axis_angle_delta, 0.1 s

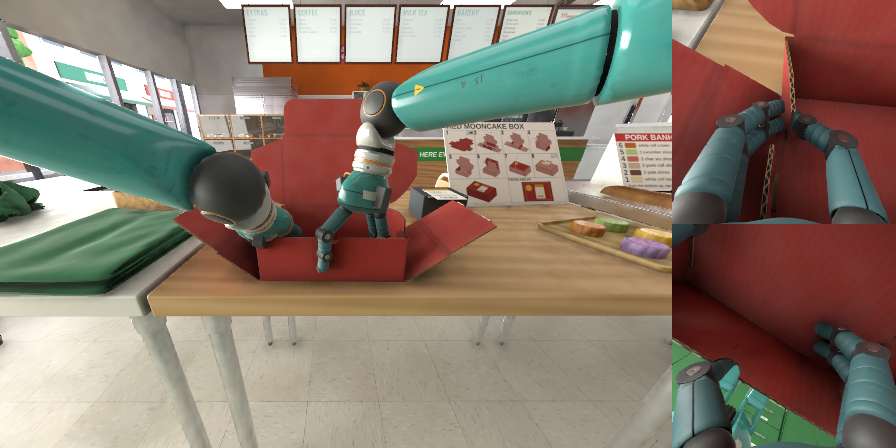R 525 -22 30, -12 21 -97, 52 -82 -24, 74, tips 0 -50 146, 12 41 147, -12 42 147. L 615 117 31, 79 3 -61, 4 -100 0, 0, tips 0 10 145, 12 -6 146, -12 -6 146. Base. Head 0 22. Camera 199 0 228, 93 0 -37, 0 -100 0

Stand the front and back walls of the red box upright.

right position: 0.4 -0.3 -0.5; rotation: 0.20 0.52 -0.83 1.1; gripper: 9.0; thumb: 0.0 -0.3 0.0; index: 0.0 1.2 0.0; middle: 0.0 1.3 0.0
left position: 0.0 0.2 -0.9; rotation: -0.34 0.84 0.44 0.7; thumb: 0.0 -0.7 -0.3; index: 0.0 0.7 -0.3; middle: 0.0 0.4 -0.2
base: 0.0 0.0 0.0
head: 0.0 0.2
